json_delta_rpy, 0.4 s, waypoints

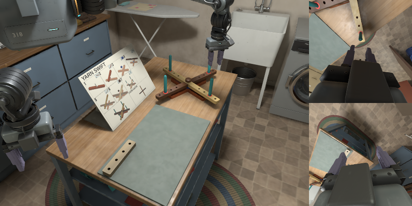R 660 -10 332, 0 0 -100, 0 -100 0, 94. L 264 747 252, 0 0 -100, 15 99 0, 36. Base. Camera 1119 132 789, -75 26 -61, 35 94 -3

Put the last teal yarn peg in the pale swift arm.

{"done": true}
